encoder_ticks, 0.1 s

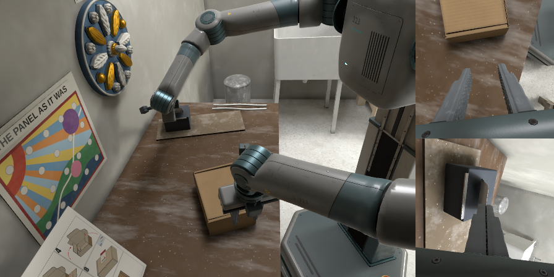R joints 85 28 -118 71 65 -104 57, 665 -448 163, -14 -79 -59, -10 -58 81, 0. L joints 89 51 -105 109 94 -60 -36, 564 209 186, -1 -31 -95, -100 2 0, 43. Torso joints 824. Base. Camera 709 668 820, -13 -78 -61, -97 24 -10
3011,2368,704,2853,2793,861,2700,0,3055,2623,858,3287,3122,1360,1640,43,824,0,0,2048

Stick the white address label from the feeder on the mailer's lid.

3066,2423,745,2995,2825,881,2672,0,3054,2622,857,3285,3121,1361,1638,43,825,0,0,2048
